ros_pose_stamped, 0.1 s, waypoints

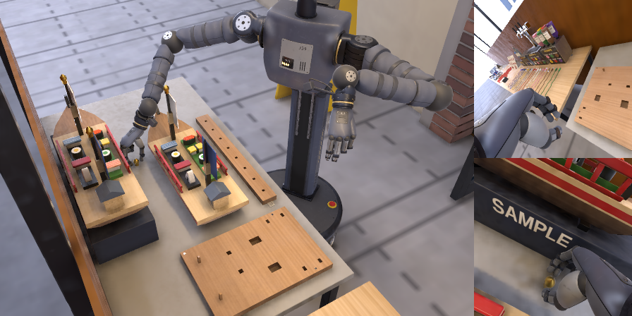R 556 -481 2, 13 20 -97, 84 -54 0, 30, tips 15 25 125, 24 69 125, 6 69 126, -10 40 66, -21 39 60. L 535 290 337, 9 1 -100, -93 -35 -8, 13, tips 15 -33 124, 24 -61 125, 6 -61 125, -10 -40 66, -21 -39 59. Base. Camera 1518 523 1205, -65 -36 -67, -48 88 -1
right_pose: {position: {x: 0.5558, y: -0.4812, z: 0.0022}, orientation: {x: -0.870, y: -0.478, z: -0.108, w: 0.057}}
right_gripper: {position: 0.0296}
right_thumb: {thumb_x: 0.0154, thumb_y: 0.0245, thumb_z: 0.1246}
right_index: {index_x: 0.0240, index_y: 0.0689, index_z: 0.1254}
right_middle: {middle_x: 0.0064, middle_y: 0.0693, middle_z: 0.1258}
right_ring: {ring_x: -0.0102, ring_y: 0.0402, ring_z: 0.0664}
right_little: {little_x: -0.0211, little_y: 0.0390, little_z: 0.0596}
left_pose: {position: {x: 0.5349, y: 0.2900, z: 0.3367}, orientation: {x: -0.822, y: 0.568, z: -0.033, w: 0.027}}
left_gripper: {position: 0.0133}
left_thumb: {thumb_x: 0.0149, thumb_y: -0.0329, thumb_z: 0.1240}
left_index: {index_x: 0.0238, index_y: -0.0609, index_z: 0.1250}
left_middle: {middle_x: 0.0061, middle_y: -0.0613, middle_z: 0.1251}
left_ring: {ring_x: -0.0099, ring_y: -0.0400, ring_z: 0.0657}
left_little: {little_x: -0.0215, little_y: -0.0388, little_z: 0.0592}
base: {forward: 0.0000, left: 0.0000, turn_left: 0.000}

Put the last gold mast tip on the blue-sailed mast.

right_pose: {position: {x: 0.5556, y: -0.4808, z: 0.0027}, orientation: {x: -0.870, y: -0.478, z: -0.107, w: 0.057}}
right_gripper: {position: 0.0243}
right_thumb: {thumb_x: 0.0154, thumb_y: 0.0295, thumb_z: 0.1246}
right_index: {index_x: 0.0240, index_y: 0.0649, index_z: 0.1254}
right_middle: {middle_x: 0.0064, middle_y: 0.0643, middle_z: 0.1259}
right_ring: {ring_x: -0.0103, ring_y: 0.0403, ring_z: 0.0664}
right_little: {little_x: -0.0208, little_y: 0.0390, little_z: 0.0596}
left_pose: {position: {x: 0.5355, y: 0.2905, z: 0.3358}, orientation: {x: -0.820, y: 0.571, z: -0.036, w: 0.027}}
left_gripper: {position: 0.0126}
left_thumb: {thumb_x: 0.0140, thumb_y: -0.0339, thumb_z: 0.1239}
left_middle: {middle_x: 0.0061, middle_y: -0.0611, middle_z: 0.1251}
left_ring: {ring_x: -0.0100, ring_y: -0.0399, ring_z: 0.0649}
left_little: {little_x: -0.0211, little_y: -0.0392, little_z: 0.0592}
